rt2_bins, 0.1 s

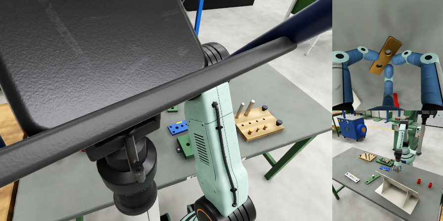R 424 104 66, 2 1 -100, -78 62 0, 22, tips 0 -26 133, 12 10 131, -12 9 131. Base. Camera -119 211 759, 64 -25 -73, -33 -94 3

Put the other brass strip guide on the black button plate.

0 120 111 130 128 128 115 243 128 128 128 128 128 128 128 128 128 128 128 128
